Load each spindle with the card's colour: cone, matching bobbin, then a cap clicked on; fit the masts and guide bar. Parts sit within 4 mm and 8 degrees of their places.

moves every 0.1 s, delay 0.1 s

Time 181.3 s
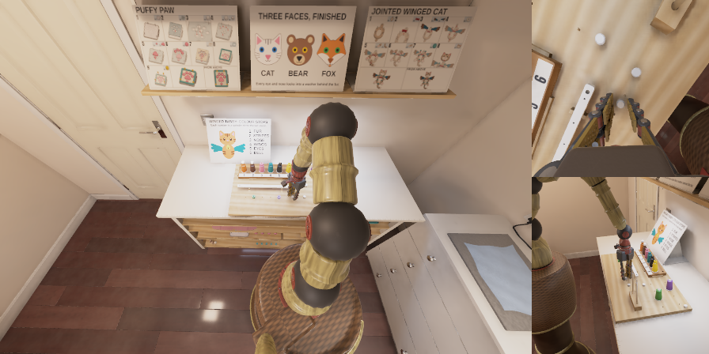C553 R538723387500600500548500412028e535564334

hold
R500498499500500500472
R500499499
hold
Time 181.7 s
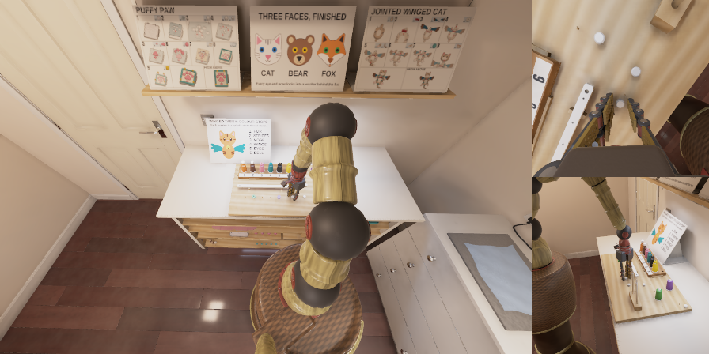C553 R538723387500600500548500412028e535564334

hold
hold
hold
hold
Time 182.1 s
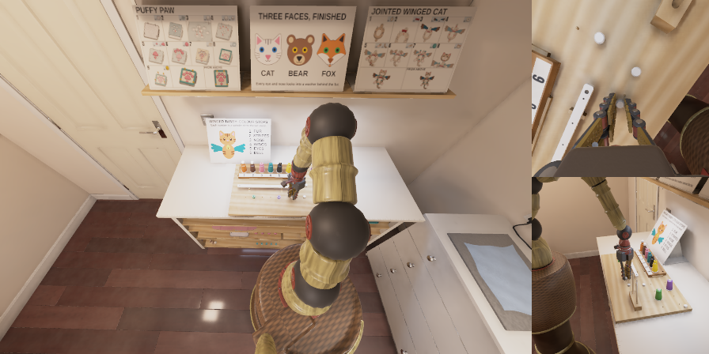C553 R538723387500600500548500412016e535564334

hold
hold
hold
R500497499
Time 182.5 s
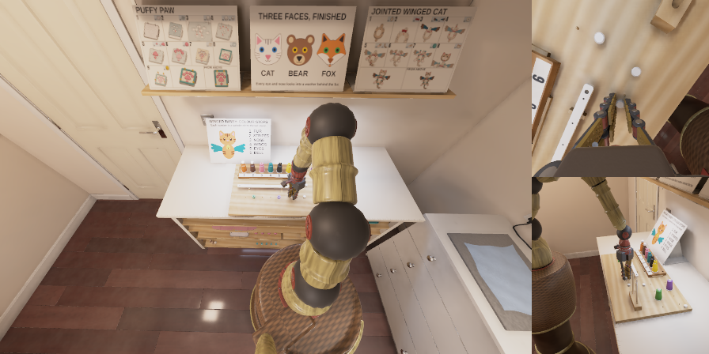C553 R538723387500600500548500412016e535564334

R498490500500499500500
R495482503500497500500
R487475512500492500500
R479472520500487500500
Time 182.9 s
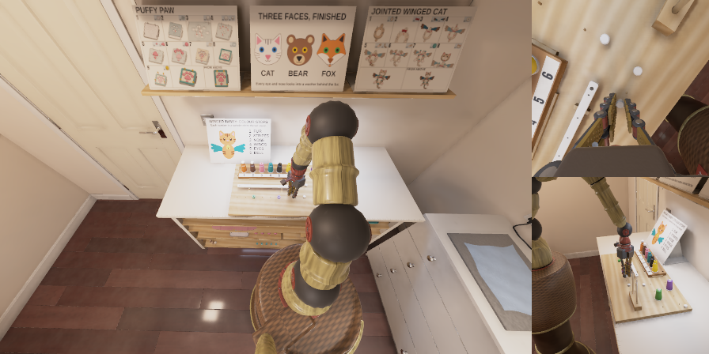C553 R536719388500600500551500414016e534562332

R474474526500483500500
R471479528500482500500
R471482529500481500500
R471483529500481501500
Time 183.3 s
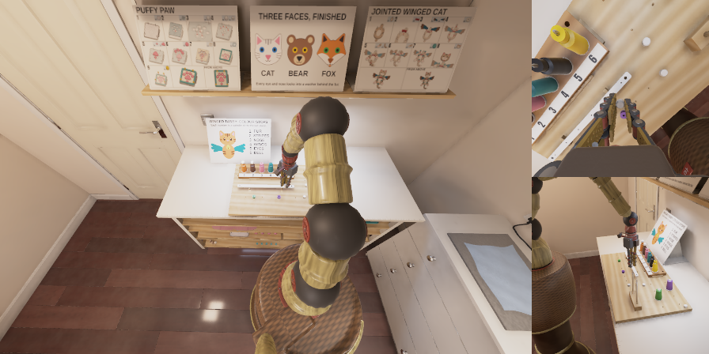C553 R524708402501600499574499432016e527560333

R471483529501481501500
R471482528501481501500
R471482528501482501500
R471483528500482501500
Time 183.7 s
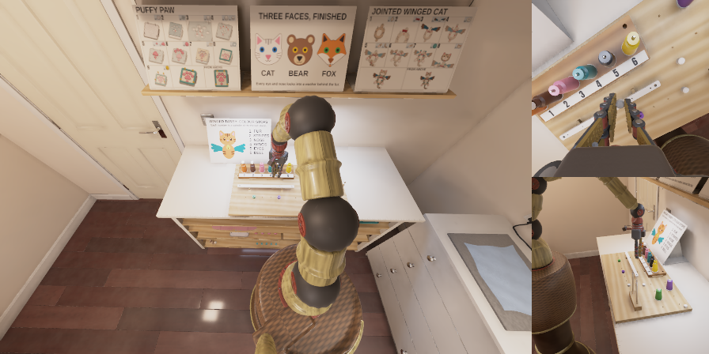C553 R513702413500600500588500453016e523561336

R471483529500481500500
R471483529501481500500
R473485526501483501500
R476488523501485501500
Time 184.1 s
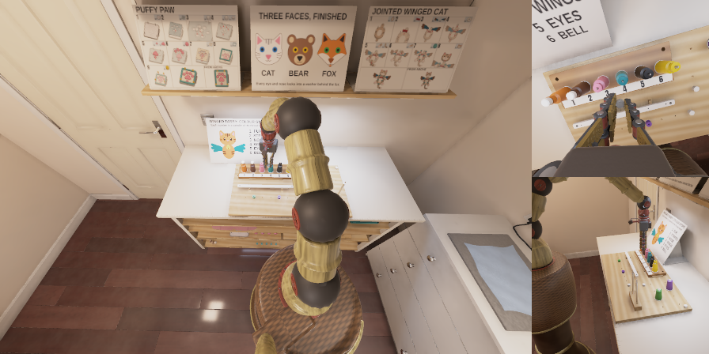C553 R500695426500600500598499479016e517565341

R481493518501488500500
R486497513501491500500
R492501507500494500500
R495502504500497501500
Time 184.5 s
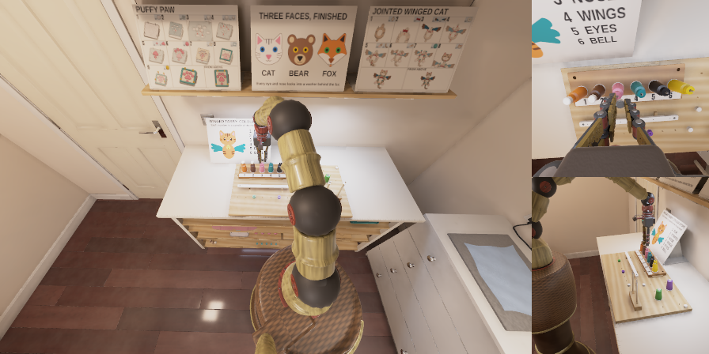C553 R493693434501600500600499496016e513569345

R498502501
R500501499
R500500499501500500500
hold
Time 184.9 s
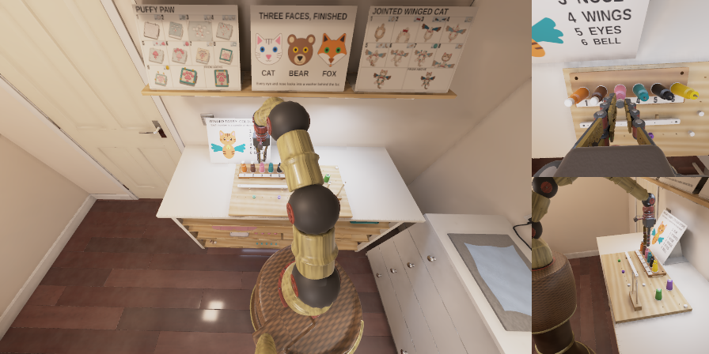C553 R492695435500600500600500497016e513570347

hold
hold
R500503498
R500507499
R500510499
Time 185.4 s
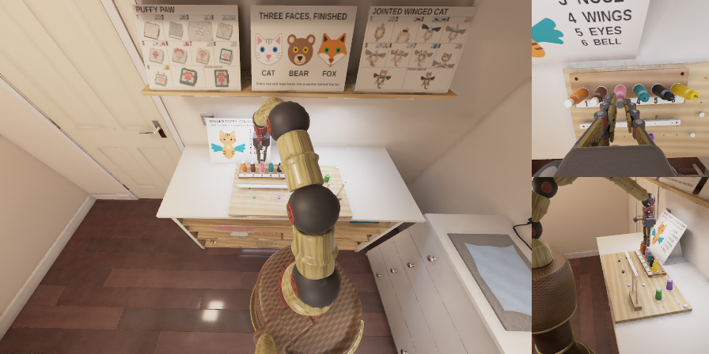C553 R492696435500600500600500497016e513571347

R500509499
R500508498
R500505499
R500505499
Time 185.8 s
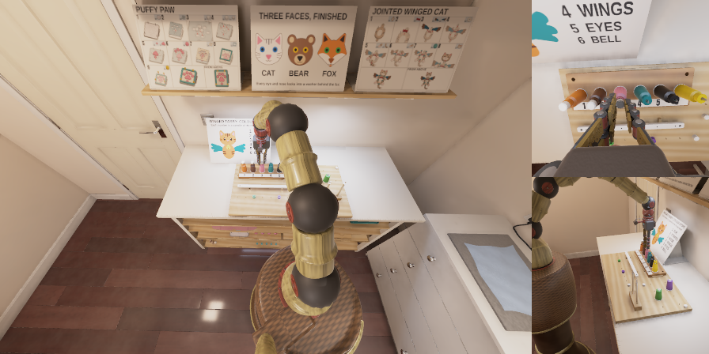C553 R492700435500600500600500497016e512573349

R500504499
R500501499
R500497499
hold
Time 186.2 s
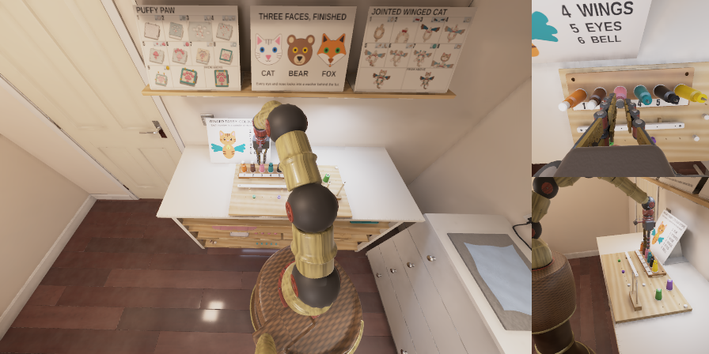C553 R492700436500600500600500497016e512573350

hold
R500497499500499500512
hold
hold
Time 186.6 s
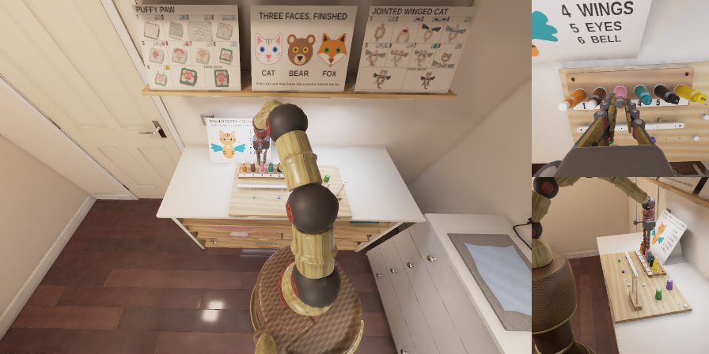C553 R492700435500600500600500498016e512573349

hold
hold
hold
R500493498
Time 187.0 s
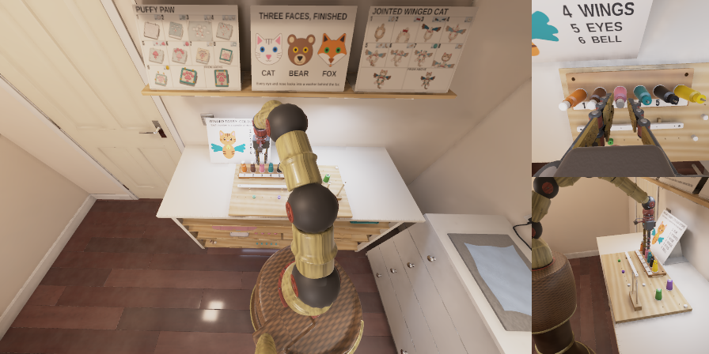C553 R492699435500600500600500498028e512573349

R500485498
R507478494
R519478484
R531487476
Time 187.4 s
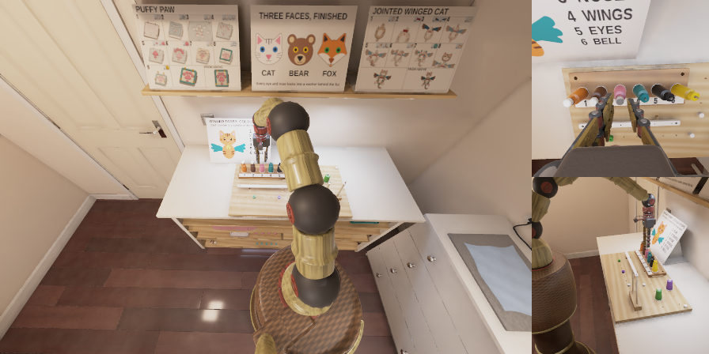C553 R493694434500600500600500498028e513570346

R539502471
R541513468
R542516468
R542515468
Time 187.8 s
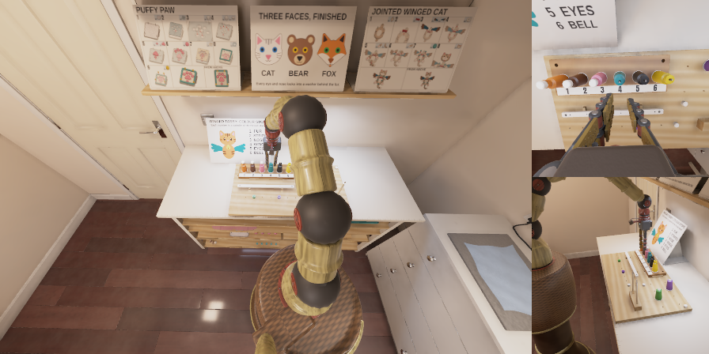C553 R508694423500600500600500498028e520562339

R542515468
R542514468
R542515467
R541515467
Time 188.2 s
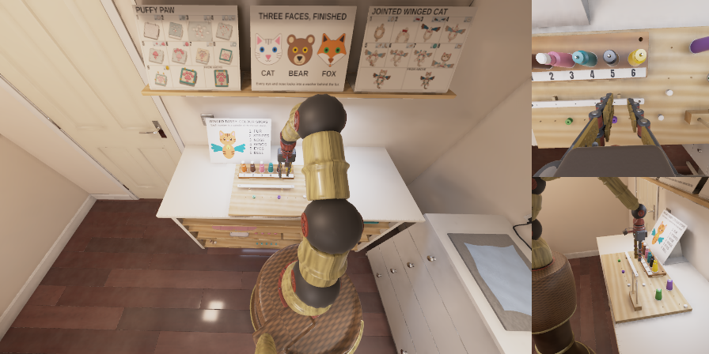C553 R527702409500600500600500498028e529559334

R541515467
R540514469
R537515471
R530514476
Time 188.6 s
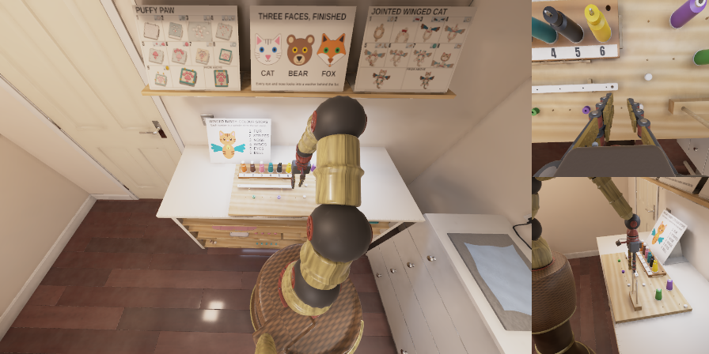C553 R546710395500600500600500498028e540559330

R522513482
R514510488
R508507493
R504504495
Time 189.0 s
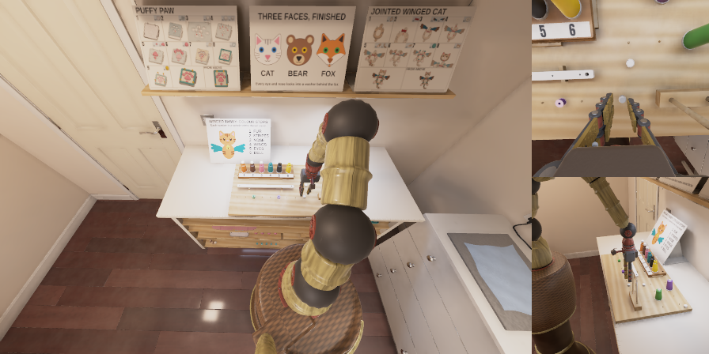C553 R554716388500600500600500498028e543560330

R501502497
hold
R499499499
hold
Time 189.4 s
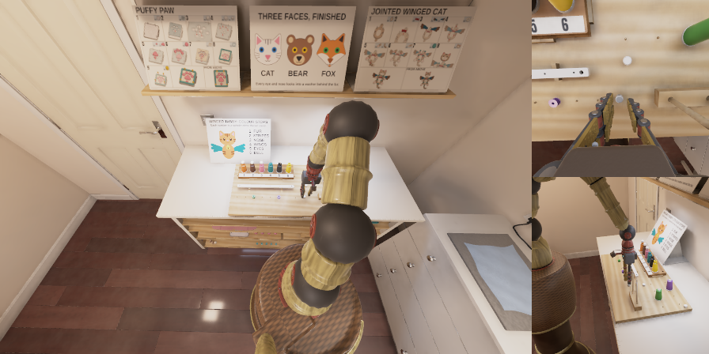C553 R556717387500600500600500498028e544561331

hold
hold
R500505499
R499512499
R499514499
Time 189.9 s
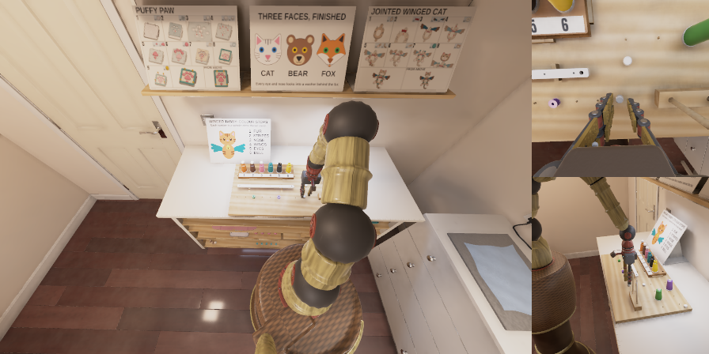C553 R556719388500600500600500498028e544563333

R499510499
R499504499
hold
hold
